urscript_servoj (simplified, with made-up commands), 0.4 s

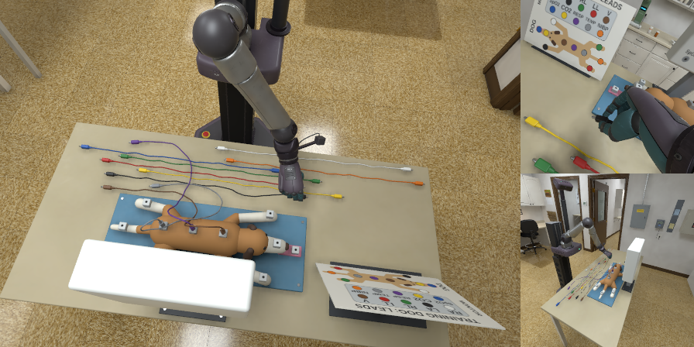R joints -4 56 35 113 34 -38 -24, 496 297 90, 6 31 -95, 99 9 9, 1, tips 16 36 124, 16 59 126, 7 45 63, -11 43 56, -22 42 51. Torso joints 755. Base. Camera 920 159 1079, -44 0 -90, -12 99 5
servoj([-0.0755, 0.9702, 0.6087, 1.9723, 0.6001, -0.6557, -0.4148])
rq_move(252)
set_thumb([0.016, 0.036, 0.124])
set_index([0.016, 0.059, 0.126])
set_middle([0.007, 0.045, 0.063])
set_ring([-0.011, 0.043, 0.056])
set_little([-0.022, 0.042, 0.051])
set_torso([0.755])
set_base([0.000, 0.000, 0.0000])

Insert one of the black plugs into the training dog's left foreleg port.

servoj([-0.2964, 0.8432, 0.4246, 1.9247, 0.9594, -0.6596, -0.8355])
rq_move(255)
set_thumb([0.017, 0.043, 0.122])
set_index([0.017, 0.051, 0.123])
set_little([-0.021, 0.041, 0.051])
set_torso([0.756])
